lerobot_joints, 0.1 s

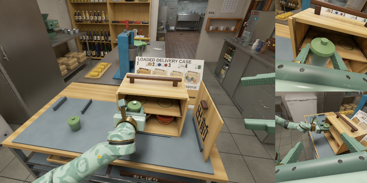R joints 46 52 -1 129 -102 90 -52, 419 -185 1203, 35 85 -40, 93 -27 25, 110. L joints 39 18 -49 112 0 -83 -101, 594 91 996, 97 -1 -24, -2 -100 0, 56. Torso joints 315. Base. Head 9 33. Camera 163 13 1371, 83 12 -55, 15 -99 0
{"right_j1.pos": 46.5, "right_j2.pos": 52.3, "right_j3.pos": -1.3, "right_j4.pos": 128.6, "right_j5.pos": -102.3, "right_j6.pos": 89.7, "right_j7.pos": -51.7, "right_grip.pos": 100, "left_j1.pos": 38.8, "left_j2.pos": 18.3, "left_j3.pos": -49.2, "left_j4.pos": 112.2, "left_j5.pos": -0.4, "left_j6.pos": -82.8, "left_j7.pos": -100.5, "left_grip.pos": 51, "t1.pos": 314.9, "forward.pos": 0.0, "left.pos": 0.0, "turn_left.pos": 0.0, "pan.pos": 8.6, "tilt.pos": 33.2}

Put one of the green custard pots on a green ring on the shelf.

{"right_j1.pos": 46.4, "right_j2.pos": 52.3, "right_j3.pos": -1.2, "right_j4.pos": 128.6, "right_j5.pos": -102.2, "right_j6.pos": 89.7, "right_j7.pos": -51.8, "right_grip.pos": 100, "left_j1.pos": 45.1, "left_j2.pos": 16.6, "left_j3.pos": -49.5, "left_j4.pos": 100.8, "left_j5.pos": 0.1, "left_j6.pos": -75.3, "left_j7.pos": -100.8, "left_grip.pos": 42, "t1.pos": 315.0, "forward.pos": 0.0, "left.pos": 0.0, "turn_left.pos": 0.0, "pan.pos": 8.5, "tilt.pos": 33.3}
